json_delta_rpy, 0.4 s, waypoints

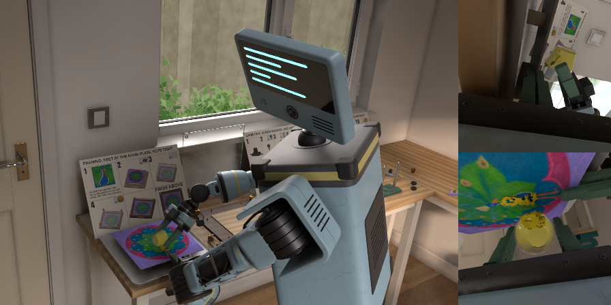R 563 -113 83, 32 67 -67, -90 43 0, 59. L 504 -95 36, 86 -51 0, 0 0 100, 2. Base. Camera -225 1165 1051, 37 -85 -38, -90 -43 8

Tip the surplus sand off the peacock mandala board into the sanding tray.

{"right": {"position": {"x": 14.0, "y": -1.0, "z": -0.3}, "rotation": {"roll": 2.1, "pitch": -1.1, "yaw": 0.0}, "grip": 0.52}, "left": {"position": {"x": 0.1, "y": 0.1, "z": 0.1}, "rotation": {"roll": 0.0, "pitch": -0.1, "yaw": 0.0}, "grip": 0.00}, "base": {"forward": -0.1, "left": 0.0, "turn_left": 0.0}}
